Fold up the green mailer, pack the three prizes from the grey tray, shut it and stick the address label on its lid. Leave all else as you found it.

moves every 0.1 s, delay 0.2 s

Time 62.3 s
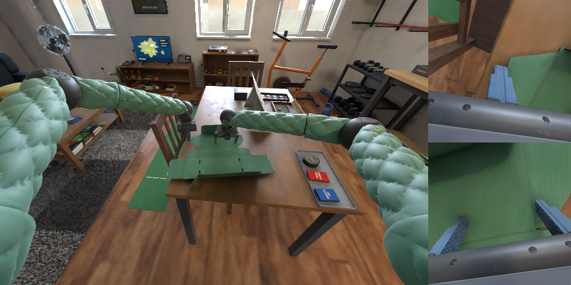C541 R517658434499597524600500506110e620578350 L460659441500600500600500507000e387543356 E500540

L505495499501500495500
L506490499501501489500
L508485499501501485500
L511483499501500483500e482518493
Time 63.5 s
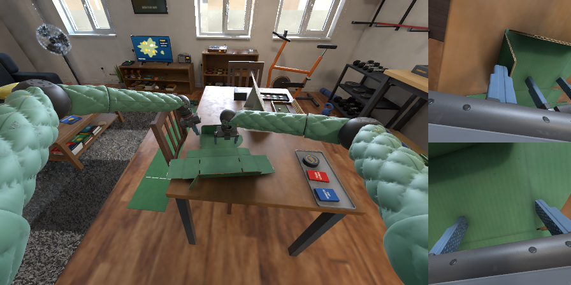C541 R517658433499597524600500505110e620578350 L477648442534594502594466507000e378549352 E500540

L523518501501500494500e516528507
L515521499500500491500e508535503
R499504499 L507516499501500489500
R499499499 L501510499501500492500
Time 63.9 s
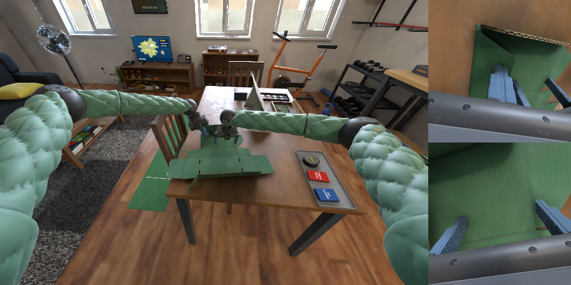C541 R517658434499597524600500505110e620578350 L488653443542591503591458507000e384554355 E500540

R502493501500500500460 L499508499
R517485508500500500460 L499504499
R533480515500500500460
R542485518496500500460
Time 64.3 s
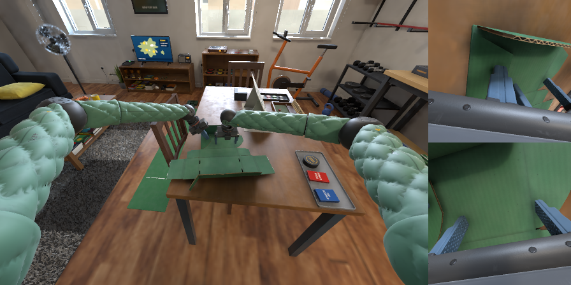C541 R517658433499597524600500505108e621578350 L490657443550586503586450506000e382563353 E500540

R544491518492500499460
R545496518488499499460
R544501516487499499467
R536512513488499499500
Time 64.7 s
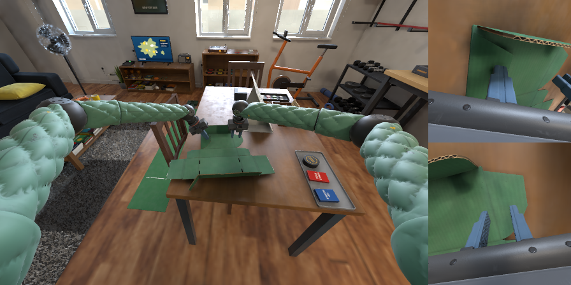C541 R535652442499599516600500506023e626574348 L489657443550586503586450506000e381563353 E500540

R525520508491499499500
R513515504
hold
R500499499500500500500
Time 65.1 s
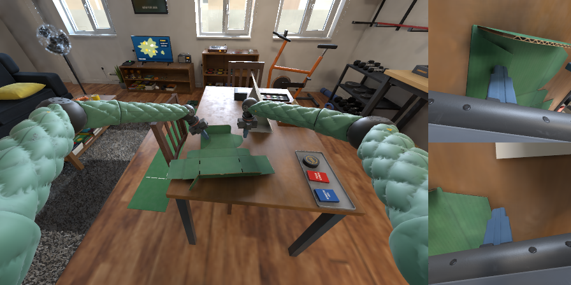C541 R548657447500600501600500507000e625576348 L490657443550586503586450506000e381563353 E500540

hold
hold
R497502499
R494504498
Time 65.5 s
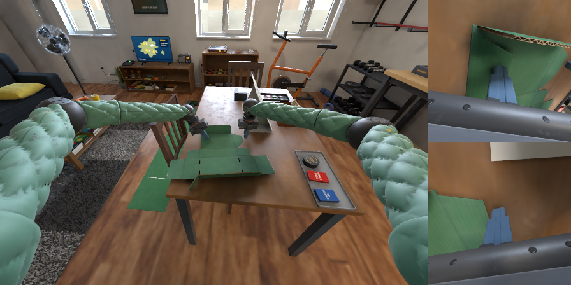C541 R550659447500600500600500507000e625577348 L489657443550586503586450506000e381563353 E500540

R491503498
R489500499
R491500499500501500500
R494499498
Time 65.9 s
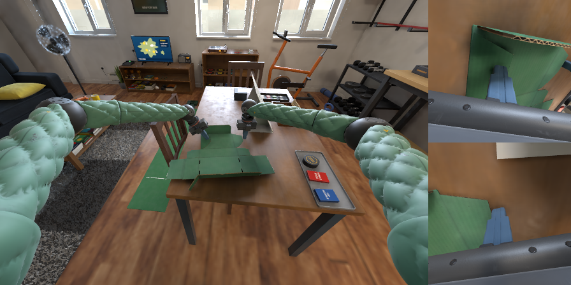C541 R547660447500600500600500507000e624578348 L489657443550586503586450506000e381563353 E500540

R494497498500500502500
R494494498500499503500
R493489498500499506500
R491484498500500508500
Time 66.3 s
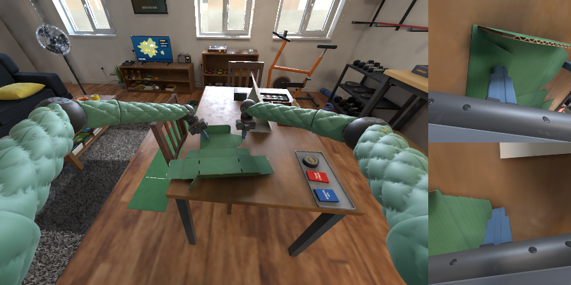C541 R546660447500600500600500506000e623577349 L489657443550587503586450506000e381563353 E500540

R488482498499500509500
R484481498499500509500
R479482498500500508500
R473484497500500506500
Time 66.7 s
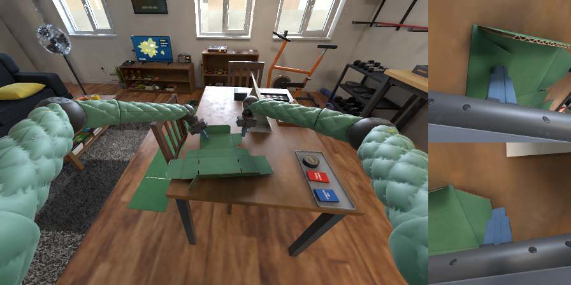C541 R544654447491600499599509506000e625577347 L488657443549587504587450506000e381563353 E500540

R465490497500499505500
R460497496500499504500
R464499497500500507500
R466501496499500512500
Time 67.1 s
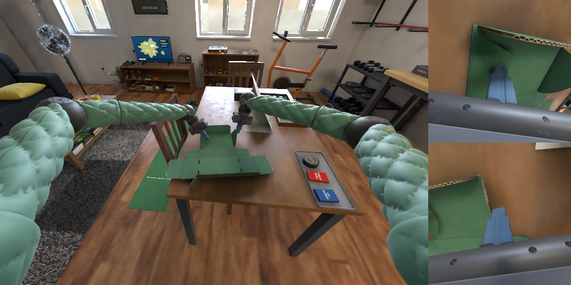C541 R534648446484599499598516507000e624577349 L489657443549587504587450506000e381563354 E500540

R471510497499500517500
R476519497499500518500
R486520498499500517500
R494516498499500515500 L502501498
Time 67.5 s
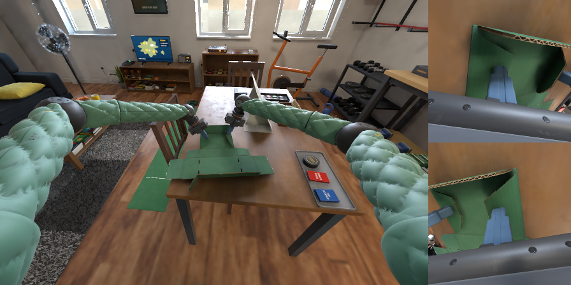C541 R520651445466594498594534506000e620583349 L489657443550587504586450506000e382563353 E500540

R499510499500500509500 L501489498500500504500
R500505499500500503500 L497475498500501508500
R501489499500500496500e490506503 L482464498499501511500e506470504
R505475499501500492500e493482510 L466464494499501513530e499467498
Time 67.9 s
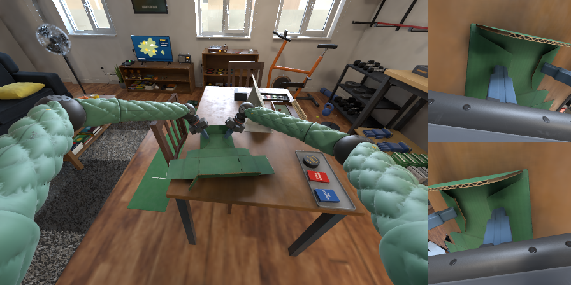C541 R517657445450587497586550506000e621593345 L489654442547588503588453506000e382561353 E500540

R518465500501500489500 L463468480501505514500e491466494
R532462501500500486515 L470474463503510513540e485470490
R528474495494499486500 L485483453504511511536e488476491
R515484491489499488526 L499491451504510510529e496480495
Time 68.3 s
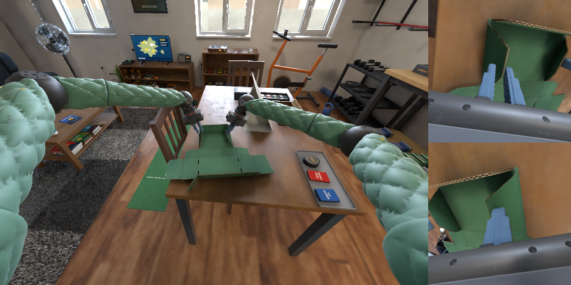C541 R523646445461592497592539506000e622585347 L477641437530595502595470501026e378544351 E500540

R507491489486499489500 L511498452504509508500e505484500
R507492489485498489506 L520502451504508507515e512486504
R504495488485498490500 L523503452505506506500e516488506
R503496487485497490500 L524502450505506506515e518488507
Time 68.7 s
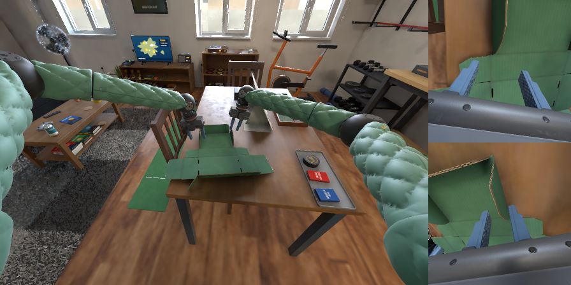C541 R529640442478596482597523503036e620576350 L478638417518598505597483486076e373531347 E500540

R502500486485497491500 L524502450505507506500e520490508
R501503487484497491500 L524502452505507505515e523492509
R501506487484496491500 L523507452505506505500e527495511
R499506488485496492500 L520513456504506505500e526499512
